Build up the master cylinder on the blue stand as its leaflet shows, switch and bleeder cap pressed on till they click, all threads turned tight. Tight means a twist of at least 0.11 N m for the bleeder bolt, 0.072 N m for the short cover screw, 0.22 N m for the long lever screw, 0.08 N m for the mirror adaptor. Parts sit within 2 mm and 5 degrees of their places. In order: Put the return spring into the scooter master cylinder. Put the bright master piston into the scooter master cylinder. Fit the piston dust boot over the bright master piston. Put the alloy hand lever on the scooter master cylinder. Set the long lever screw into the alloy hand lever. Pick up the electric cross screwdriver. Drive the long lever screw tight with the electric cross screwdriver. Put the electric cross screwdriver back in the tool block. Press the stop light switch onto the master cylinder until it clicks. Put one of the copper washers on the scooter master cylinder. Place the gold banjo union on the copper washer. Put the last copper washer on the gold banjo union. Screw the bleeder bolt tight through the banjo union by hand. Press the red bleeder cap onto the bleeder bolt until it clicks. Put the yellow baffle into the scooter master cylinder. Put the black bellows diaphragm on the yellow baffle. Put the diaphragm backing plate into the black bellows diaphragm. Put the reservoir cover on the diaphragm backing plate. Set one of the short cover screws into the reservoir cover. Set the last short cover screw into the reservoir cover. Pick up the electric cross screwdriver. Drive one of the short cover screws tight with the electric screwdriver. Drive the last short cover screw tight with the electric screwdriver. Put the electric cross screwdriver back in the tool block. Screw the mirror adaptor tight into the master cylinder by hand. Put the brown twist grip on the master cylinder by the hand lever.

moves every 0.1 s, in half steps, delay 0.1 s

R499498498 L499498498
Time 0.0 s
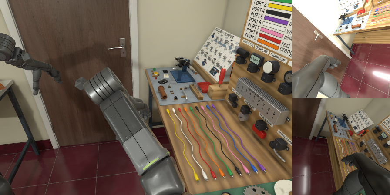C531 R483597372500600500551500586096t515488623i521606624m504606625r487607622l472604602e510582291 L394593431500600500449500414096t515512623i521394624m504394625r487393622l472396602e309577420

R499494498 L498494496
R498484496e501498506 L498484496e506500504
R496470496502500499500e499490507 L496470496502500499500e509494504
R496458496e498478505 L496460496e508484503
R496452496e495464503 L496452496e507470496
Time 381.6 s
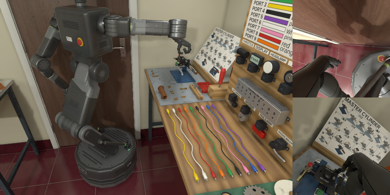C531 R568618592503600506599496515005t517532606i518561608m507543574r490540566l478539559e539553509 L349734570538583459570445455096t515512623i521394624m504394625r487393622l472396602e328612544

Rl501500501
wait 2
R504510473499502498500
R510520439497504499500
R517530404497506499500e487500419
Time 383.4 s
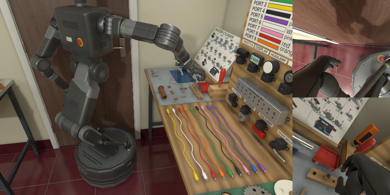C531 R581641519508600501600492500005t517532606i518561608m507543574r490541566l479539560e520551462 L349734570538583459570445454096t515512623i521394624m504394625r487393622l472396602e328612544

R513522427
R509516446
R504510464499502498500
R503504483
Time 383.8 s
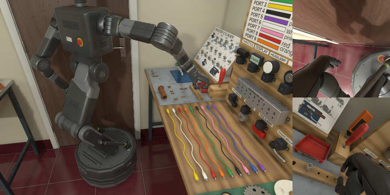C531 R583645507508600500600492498005t517532606i518561608m507543574r490541566l479539560e517550459 L349734570538583459570445454096t515512623i521394624m504394625r487393622l472396602e328612544

hold
hold
hold
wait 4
R500514504
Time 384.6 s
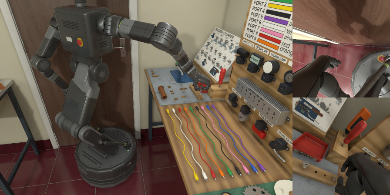C531 R583645506509600500600491497005t517532606i518561608m507543574r490541566l479539560e517549459 L349734570538583459570445454096t515512623i521394624m504394625r487393622l472396602e328612544

R500530504
R499534503
R499526503
R499520503
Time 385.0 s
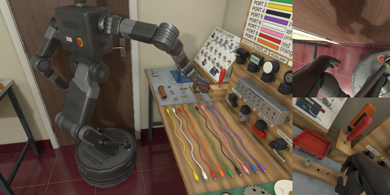C531 R583650506509600500600491497005t517532606i518561608m507543574r490541566l479539560e519551462 L349734570538583459570445455096t515512623i521394624m504394625r487393622l472396602e328612544

R499516503
R499508503
hold
hold
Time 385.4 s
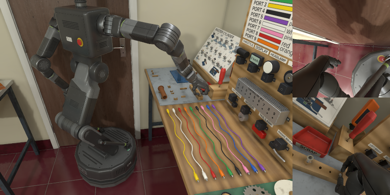C531 R583653506509600500600491497005t517532606i518561608m507543574r490541566l479539560e521552464 L349734570538583459570445455096t515512623i521394624m504394625r487393622l472396602e328612544

hold
R501498502t500505500i500495500
hold
R501500502i500495500
Ri501495500
R501498502t500497500i500499500
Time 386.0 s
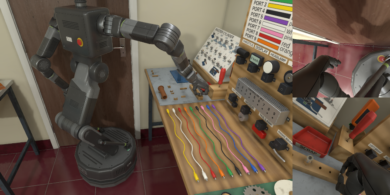C531 R583654506509600500600491497000t517537606i518557608m507543574r490541566l479539560e521552464 L349734570538583459570445454096t515512623i521394624m504394625r487393622l472396602e328612544

Rt500499499i500498499r500500499l500500499
Rt500502498i500498498m500500497r500500497l500500497
Rt501503498i501496498
Rm500500497r500500497l501500497
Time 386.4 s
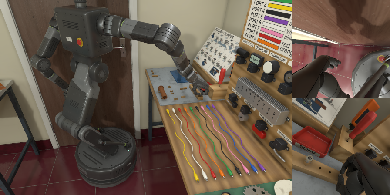C531 R583654506509600500600491497000t517536605i519555607m507543572r490541564l479539558e521552464 L349734570538583459570445454096t515512623i521394624m504394625r487393622l472396602e328612544

R499492503m500500497r500500497
R499480503t500503499m500500497l501501498
R499468507t500504499m500500497r500500497l500500498
R496462515m500500497l500500498
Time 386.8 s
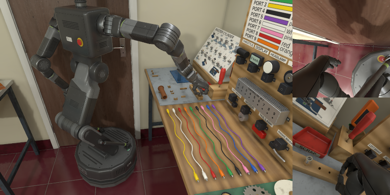C531 R583651506509600500600491497000t518536606i519554607m507544568r490540561l479540555e519551462 L349734570538583459570445455096t515512623i521394624m504394625r487393622l472396602e328612544

R495462538500498500500
R490464565500496500500m500501498r500501498l500501498
R487462587500496500500
R485458599500496500500
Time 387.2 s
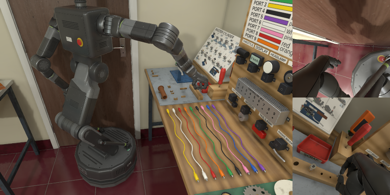C531 R582644514509600500600491499000t518536606i519554607m507544565r490541559l479540553e520551463 L349734570538583459570445455096t515512623i521394624m504394625r487393622l472396602e328612544

R483456600500496500500m500500499r500501499
R484456602498494501500
R485456599498494501500
R485456599500494500500
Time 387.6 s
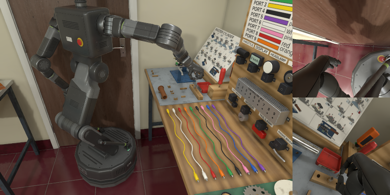C531 R579636533509600500600491502000t518536606i519554607m507544564r490542558l478541552e525553470 L349734570538583459570445454096t515512623i521394624m504394625r487393622l472396602e328612544

R483458600500494500500
R483460600500494500500e533498557 Le500500500
R484460602
R486458601500496500500
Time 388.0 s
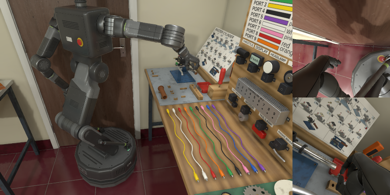C531 R575628552509600500599491506000t518536606i519554607m507544564r490542558l478541552e531553481 L349734570538583459570445455096t515512623i521394624m504394625r487393622l472396602e328612544

R482464603500494500500
R483466605500494500500
R482472603500494500500
R483474605500494500500
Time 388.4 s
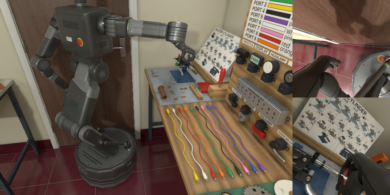C531 R572621572509600501599491509000t518536606i519554607m507544564r490542558l478541552e537553496 L349734570538583459570445454096t515512623i521394624m504394625r487393622l472396602e328612544

R484482606499494498500
R484490606499496498500
R483502600500496500500
R486514588500496500500e501506582
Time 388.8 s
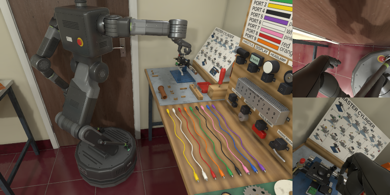C531 R569618592510600501599490513000t518536606i519554607m507544564r490542558l478541552e539553514 L349734570538583459570445455096t515512623i521394624m504394625r487393622l472396602e328612544

R488522566500496500500e498508564
R492522547e497506544
R496518527
hold
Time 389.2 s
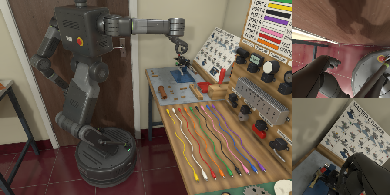C531 R566623604509600501598491515000t518536606i519554607m507544564r490542558l478541552e538555524 L349734571538583459570445455096t515512623i521394624m504394625r487393622l472396602e328612544

hold
hold
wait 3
R501502502
hold
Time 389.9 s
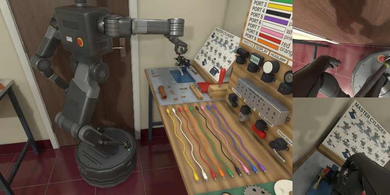C531 R566623605509600501598491515000t518536606i519554607m507544564r490542558l478541552e538555525 L349734570538583459570445455096t515512623i521394624m504394625r487393622l472396602e328612544

hold
hold
R500498500506500508500
R502498499512500514500
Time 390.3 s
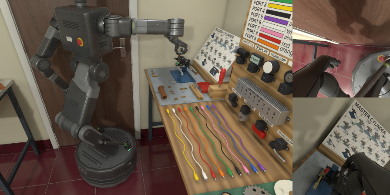C531 R566623605508600502599492515000t518536606i519554607m507544564r490542558l478541552e538555524 L349734570538583459570445455096t515512623i521394624m504394625r487393622l472396602e328612544

R504496498513500518500
R502498499510500515500
hold
R501500502502500504500
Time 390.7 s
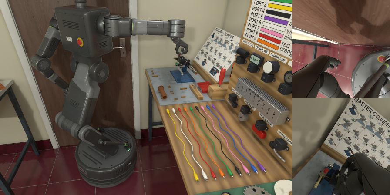C531 R566623604498600509599500514000t518536606i519554607m507544564r490542558l478541552e539555520 L349734570538583459570445454096t515512623i521394624m504394625r487393622l472396602e328612544

hold
hold
hold
R499502503
R499508503503500501500
